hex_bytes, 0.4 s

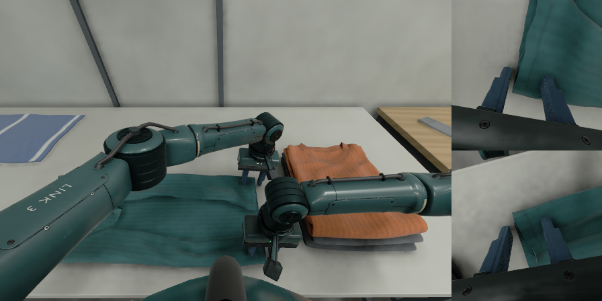R 84 490 190, -8 100 -1, -100 -8 0, 39. L 82 489 399, -9 100 2, -100 -9 1, 39. Base. Head 0 42. Camera 1333, 0 67 74, 100 0 0

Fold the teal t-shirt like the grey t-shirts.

8027F6864800800800A658017F785B800800800A5E800800800800800
